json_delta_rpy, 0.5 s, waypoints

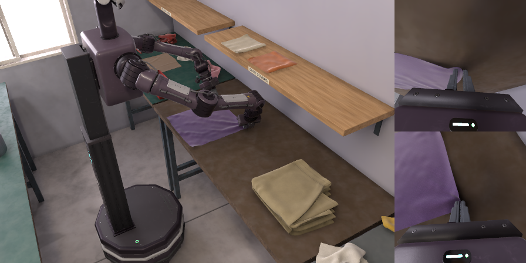R 610 -209 18, 15 54 -83, 97 -25 1, 2. L 611 100 18, 14 -55 -83, 97 24 1, 12. Base. Camera -274 -1549 1176, 33 73 -59, 89 -46 -7

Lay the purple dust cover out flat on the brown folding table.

{"right": {"position": {"x": 2.1, "y": -2.2, "z": -1.3}, "rotation": {"roll": -0.2, "pitch": -0.2, "yaw": -0.1}, "grip": 0.14}, "left": {"position": {"x": 1.8, "y": -0.1, "z": -0.3}, "rotation": {"roll": 0.2, "pitch": -0.1, "yaw": 0.2}, "grip": 0.14}, "base": {"forward": 0.0, "left": 0.4, "turn_left": 0.0}}
